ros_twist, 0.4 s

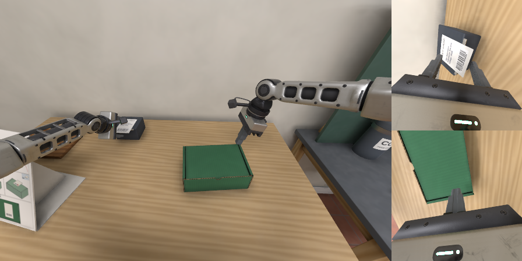R 535 -185 143, 0 26 -97, 100 1 1, 0. L 701 328 95, 74 -7 -67, -67 6 -74, 66. Base. Camera 126 -4 524, 78 -3 -62, -4 -100 0

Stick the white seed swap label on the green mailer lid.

right_twist: {linear: {x: 0.000, y: 0.000, z: 0.000}, angular: {x: 0.00, y: 0.00, z: 0.00}}
right_gripper: {position: 0.000}
left_twist: {linear: {x: 0.000, y: -0.001, z: -0.001}, angular: {x: 0.00, y: 0.00, z: 0.02}}
left_gripper: {position: 0.026}
cmd_vel: {linear: {x: -0.001, y: 0.000}, angular: {z: 0.002}}
